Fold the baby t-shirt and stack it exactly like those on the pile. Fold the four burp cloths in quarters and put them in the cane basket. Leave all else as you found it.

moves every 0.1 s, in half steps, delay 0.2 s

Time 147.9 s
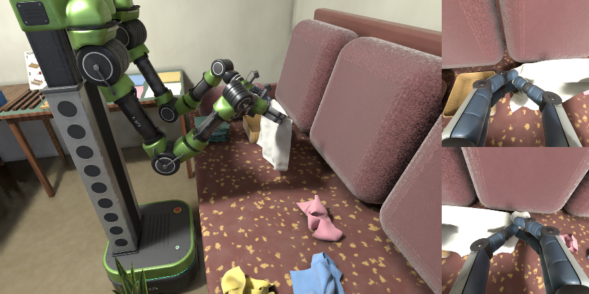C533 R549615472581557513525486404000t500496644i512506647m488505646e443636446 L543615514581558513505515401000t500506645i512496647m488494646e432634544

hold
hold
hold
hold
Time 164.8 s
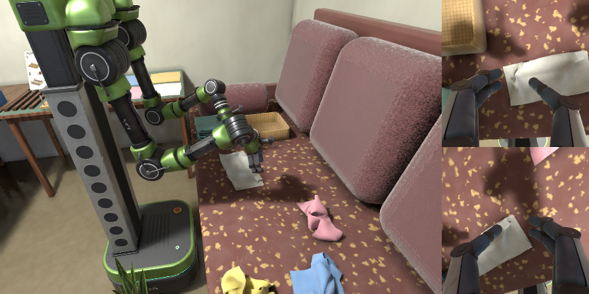C533 R529655455530595504476512404044t500469645i512530647m488530647e430640444 L510655515541591506499508400044t500531646i512470646m488470647e412640550

hold
R502492486507508501500 L500514476496492511500t500496500i500504500m500504500
R508486470513518505500 L505532452493484523500t500494499m500505499
R512480459517526508500 L507544433490480531500t500497500i500502500m500503500
R515480456520528511500 L508550426490478535500t500494499i500504499m500505499
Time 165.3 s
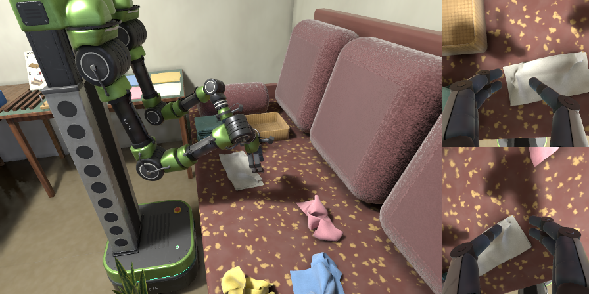C533 R529655455530595505475513404044t500469645i512530647m488530647e430640443 L510655515540591506500507400042t500531646i512471646m488471647e412640550

R515480456520528511500 L506550425488476536500t500500501i500501500m500500501
R512480455520530511500 L506550425488476536500t500501500m500499500
R512478455519530509500 L504550426488476536500
R512478455519530509500 L505550429489476534500t500501500
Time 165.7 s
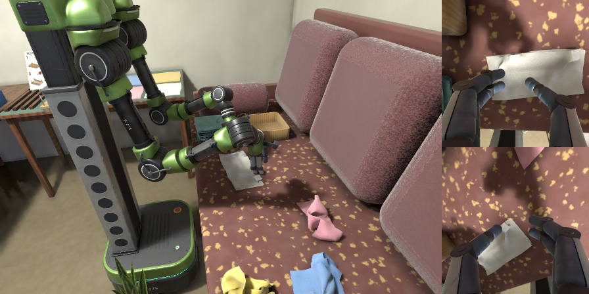C533 R532652447526596512458522412044t500469645i512530647m488530647e434639441 L511665502519598505513502401033t500525645i512475646m488475647e422637545

R515476456521528512500 L504546450492482526500
R516474458523526518500 L501542473
R517472459527526521500 L499536492
R515472460527526521500 L497536499
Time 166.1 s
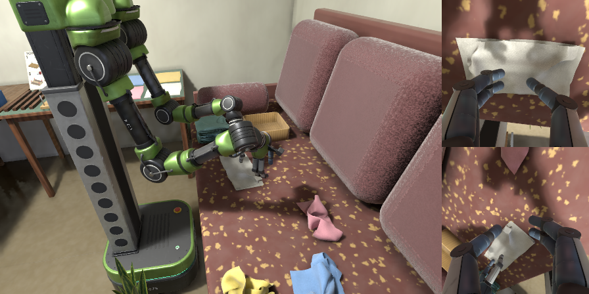C533 R535648440522596519443529423044t500469645i512530647m488530647e438637437 L511673491501600501525501403036t500527645i512474646m488474646e429635541

R515472460527526521500 L498534501
R514474463525524522500 L498534501
R512480473518518516500 L498528501
L498520501
